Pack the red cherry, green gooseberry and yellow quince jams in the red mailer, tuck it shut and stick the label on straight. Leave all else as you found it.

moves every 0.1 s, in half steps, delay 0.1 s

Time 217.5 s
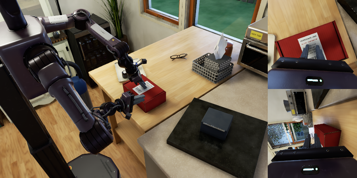C540 R499686454581524554480597487012e458633354 L501698491542590507516500401024e422598529

L468480480
L454498470
L464516478
L483524492
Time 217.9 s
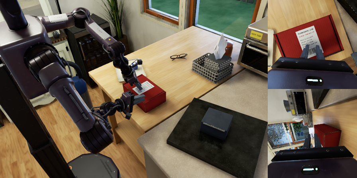C540 R499686454581524554480597487012e458633354 L494696486542590506515500401024e421597531

L496518500
hold
hold
hold
R512488485500500500540 L495468503
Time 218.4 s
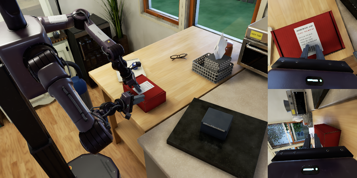C540 R499686454581524554480597487012e458633354 L493698486542590507516500401024e421599530

R521476470500500500540 L488430510498500501536e491454523
R521470463499500498540 L469420525
R518470462499500498540 L443436537
R518470465500500500534 L430450550
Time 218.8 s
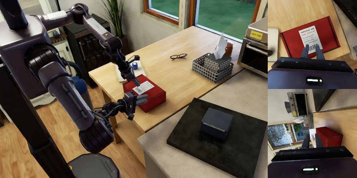C540 R504682448581524554480597487026e459626350 L491687488542591506516500401027e418591536

R520470465 L426456555
R524472463 L426462555
R524472463 L428464554
R524472463 L428462554e428470551
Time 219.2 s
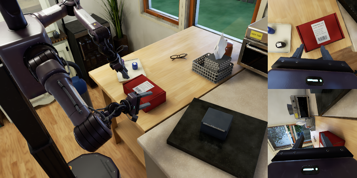C540 R508676440581524554480597487060e460615344 L475677500542590506516499401060e405584550

R520474465 L432464549e428472544
R510482479 L456480531e456484524
L483494511
hold
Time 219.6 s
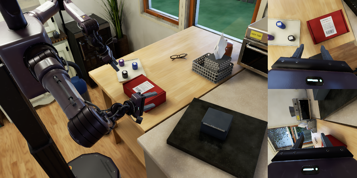C540 R513671433581524554480597487060e460604341 L462670509542590506516499401060e391578560

hold
hold
hold
R491496501
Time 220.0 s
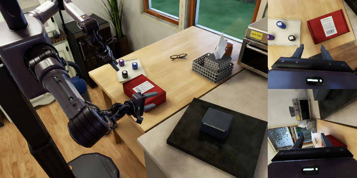C540 R514671433581524554480597487060e460604341 L463670509542591506516500401060e391578559

hold
R494498499
hold
hold
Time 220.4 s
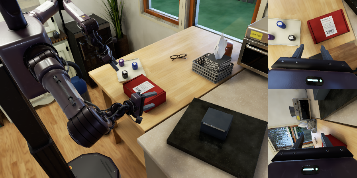C540 R513671433581524554480597487060e460604341 L462670509542591506516500401060e391578559

hold
hold
hold
hold
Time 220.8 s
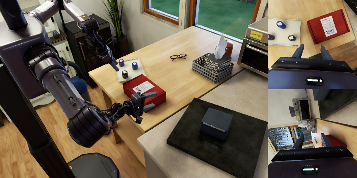C540 R513671433581524554480597487060e460604341 L462670509542591506516500401060e391578559

hold
hold
hold
hold
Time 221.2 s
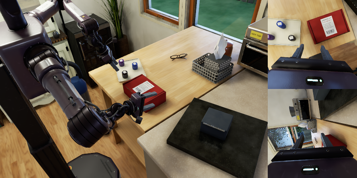C540 R513671433581524554480597487060e460604341 L462670509542591506516500401060e391578559

done
